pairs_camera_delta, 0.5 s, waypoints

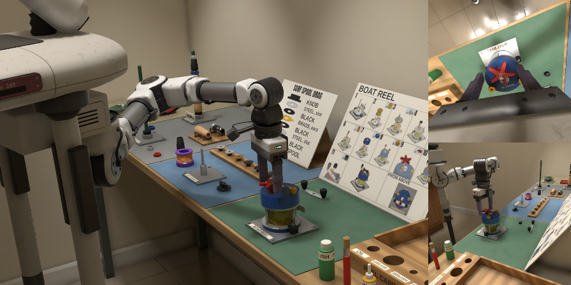R 137 96 1634, 8 95 31, -34 -27 90, 72. Camera 744, -8 -95 -31

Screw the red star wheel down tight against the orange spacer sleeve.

position x=+1 y=-2 z=+2 rotation rx=-4.9 ry=-60.6 rz=-19.9
